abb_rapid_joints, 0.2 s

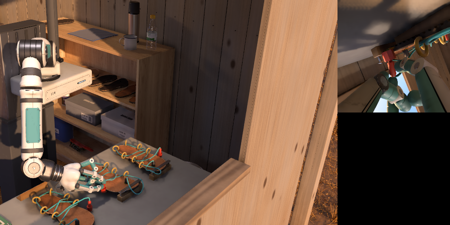R joints 48 66 86 75 72 -164, 591 -250 64, 63 67 -38, 10 42 90, 30, tips 0 25 109, 15 -5 147, 16 22 108, -12 12 150, -15 -6 147. Torso joints 766. Base. Camera 1419 -1240 975, -44 79 -43, 85 51 7
MoveAbsJ [48.4,66.0,86.5,74.8,72.5,-163.5], vmax, fine, tool0;
g_MoveTo 30.4;
Set_thumb [0.0,25.3,108.7];
Set_index [15.1,-5.2,146.9];
Set_middle [16.0,22.1,108.3];
Set_ring [-11.7,12.3,149.5];
Set_little [-14.9,-5.7,146.8];
Set_torso [765.8];
Set_base [0.0,0.0,0.0];

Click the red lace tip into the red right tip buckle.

MoveAbsJ [48.2,66.0,86.7,74.3,71.5,-163.1], vmax, fine, tool0;
g_MoveTo 26.6;
Set_thumb [0.0,24.8,108.7];
Set_index [15.3,-4.9,146.9];
Set_middle [16.2,21.4,108.3];
Set_ring [-8.8,-8.7,139.5];
Set_little [-15.1,-6.3,147.4];
Set_base [0.0,0.1,0.0];
